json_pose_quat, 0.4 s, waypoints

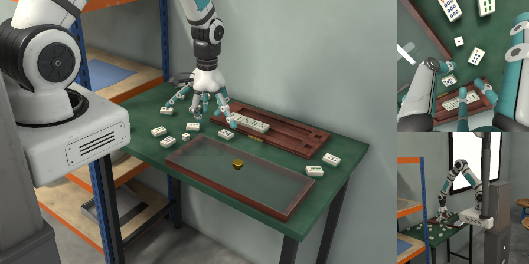R 533 25 71, 0 -1 -100, 99 17 0, 51, tips 0 -34 147, 113 -37 129, 20 27 146, -20 27 147, -113 -37 129. Base. Camera -209 -632 612, 63 58 -52, 68 -73 1
{"arm": {"position": [0.533, 0.025, 0.071], "rotation": [0.003, 0.645, 0.764, -0.002], "gripper": 0.051, "thumb": [0.000, -0.034, 0.147], "index": [0.113, -0.037, 0.129], "middle": [0.020, 0.027, 0.146], "ring": [-0.020, 0.027, 0.147], "little": [-0.113, -0.037, 0.129]}, "base": [0.000, 0.000, 0.000]}

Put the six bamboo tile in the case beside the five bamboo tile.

{"arm": {"position": [0.492, 0.069, 0.071], "rotation": [0.001, 0.311, 0.950, -0.002], "thumb": [0.000, -0.034, 0.146], "middle": [0.020, 0.027, 0.147], "ring": [-0.020, 0.028, 0.147]}, "base": [0.000, 0.000, 0.001]}
